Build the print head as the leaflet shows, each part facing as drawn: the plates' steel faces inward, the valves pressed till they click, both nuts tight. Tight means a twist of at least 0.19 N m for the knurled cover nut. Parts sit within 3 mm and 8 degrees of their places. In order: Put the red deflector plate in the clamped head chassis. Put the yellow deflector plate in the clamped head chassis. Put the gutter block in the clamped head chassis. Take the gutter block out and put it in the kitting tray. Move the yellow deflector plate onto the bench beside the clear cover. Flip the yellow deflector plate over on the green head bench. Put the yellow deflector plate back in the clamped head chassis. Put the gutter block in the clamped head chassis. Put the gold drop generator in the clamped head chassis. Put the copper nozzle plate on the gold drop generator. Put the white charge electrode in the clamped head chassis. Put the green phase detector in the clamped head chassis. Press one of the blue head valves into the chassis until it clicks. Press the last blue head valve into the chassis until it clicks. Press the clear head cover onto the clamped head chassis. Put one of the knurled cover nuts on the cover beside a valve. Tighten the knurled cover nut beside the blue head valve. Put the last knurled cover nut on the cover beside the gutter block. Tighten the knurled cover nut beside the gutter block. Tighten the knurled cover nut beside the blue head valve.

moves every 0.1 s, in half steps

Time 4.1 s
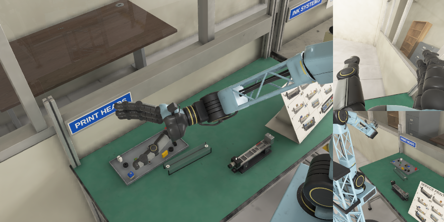C543 R455682424405508470469472591152t500408676i530601673m500590678r470601673e611611410

Ri500522486r500522486
Ri500516489r500516489
Ri500511492r500511492
Ri500507494r500507494
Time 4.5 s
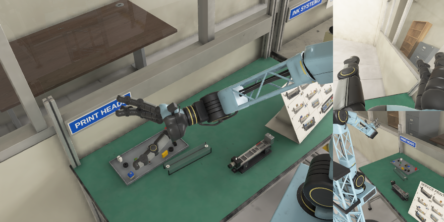C543 R455682424405508470469472591152t500407676i530622659m500590678r470622659e611611410

Ri500504496r500504496
R495504502497498496500t500502500m500498500
R476524510486492484500t500506500m500495500
R459546521474486468500t500508500m500492500
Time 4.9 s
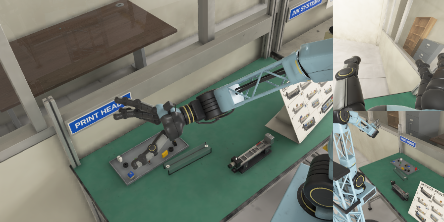C543 R452685425407513466464481591151t500412676i530624657m500586679r470624657e608611412

R452566538469484456500t500510500m500490500
R457576547469488452500t500510499m500490499
R466584559472492446500t500509499m500490499
R473592567476498444500t500507500m500490500
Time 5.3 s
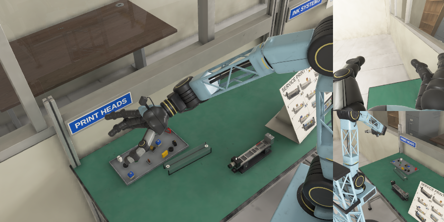C543 R444703436419536453457517588126t500423676i530624657m500573678r470624657e589614424

R482594576480504444500t500506500m500490500
R489594580484508446500t500507500m500489500
R494590583487510448500t500507500m500489500
R500588586491514450500t500508500m500489500
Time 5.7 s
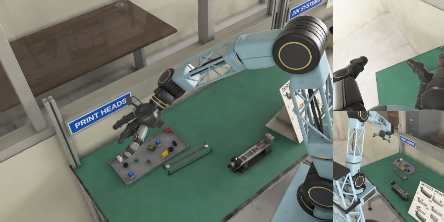C543 R442723453435558452474542587106t500430676i530624657m500560678r470624657e573619435

R505586589494518452500t500508500m500489500
R511582590498520453500t500509500m500488500
R515580592498520456500t500509499m500488500
R516576593502522458500t500509499m500488500
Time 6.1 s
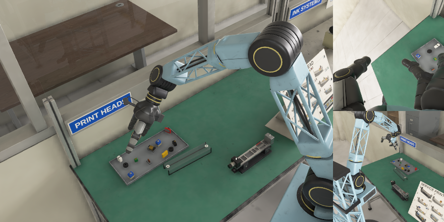C543 R444739470448574457498550587086t500439676i530624657m500547678r470624657e560626443

R519574596504524459500t500509500m500488500
R522570595506526463500t500509500m500489500e441536514
R525568597508526464500t500510500m500489500e440538511
R527566598510528464500t500511500m500488500e442540512
